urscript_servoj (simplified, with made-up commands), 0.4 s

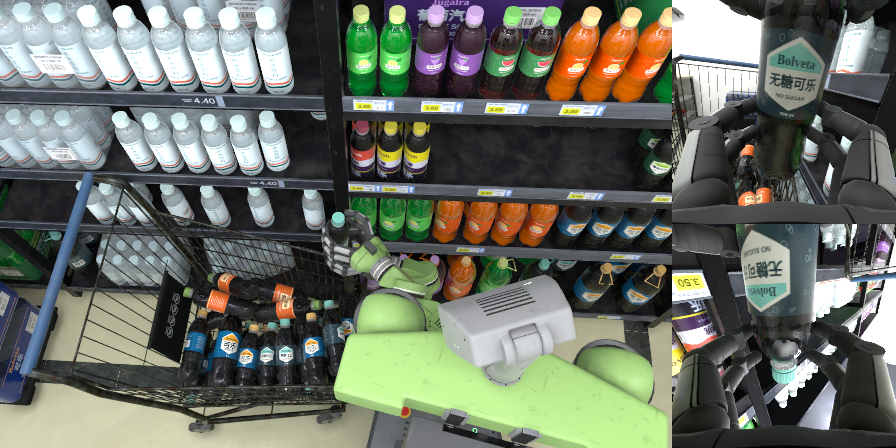R joints -67 -11 61 64 -14 -31 -56, 381 395 1131, 55 84 -3, -83 55 10, 65, tips 18 -41 147, 18 40 146, -18 36 146, -18 -36 146. L joints -8 -8 -3 111 -62 -114 -148, 377 407 1010, 6 99 15, 99 -7 8, 56, tips 18 38 146, 18 -34 146, -18 -38 146, -18 34 146. Torso joints 711. Base. Camera -257 151 2432, 44 17 -88, 27 -96 -5
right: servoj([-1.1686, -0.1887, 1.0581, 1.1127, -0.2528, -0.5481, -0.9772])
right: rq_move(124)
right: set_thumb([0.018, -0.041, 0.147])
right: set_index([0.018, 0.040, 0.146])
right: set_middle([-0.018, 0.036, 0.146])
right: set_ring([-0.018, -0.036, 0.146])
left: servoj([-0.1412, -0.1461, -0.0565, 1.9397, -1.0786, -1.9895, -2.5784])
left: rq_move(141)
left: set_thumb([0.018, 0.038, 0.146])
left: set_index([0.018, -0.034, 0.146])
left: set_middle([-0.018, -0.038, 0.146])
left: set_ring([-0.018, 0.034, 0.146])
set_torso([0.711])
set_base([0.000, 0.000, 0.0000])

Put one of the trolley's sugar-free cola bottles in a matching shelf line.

right: servoj([-1.1737, -0.1948, 1.0379, 1.1332, -0.3060, -0.5285, -0.9380])
right: rq_move(135)
right: set_thumb([0.018, -0.038, 0.146])
right: set_index([0.018, 0.037, 0.146])
right: set_middle([-0.018, 0.037, 0.146])
right: set_ring([-0.018, -0.037, 0.146])
left: servoj([-0.1419, -0.1470, -0.0553, 1.9426, -1.0788, -1.9900, -2.5805])
left: rq_move(171)
left: set_thumb([0.018, 0.002, 0.134])
left: set_index([0.018, 0.014, 0.124])
left: set_middle([-0.018, 0.015, 0.124])
left: set_ring([-0.018, -0.013, 0.124])
set_base([0.000, 0.000, 0.0001])
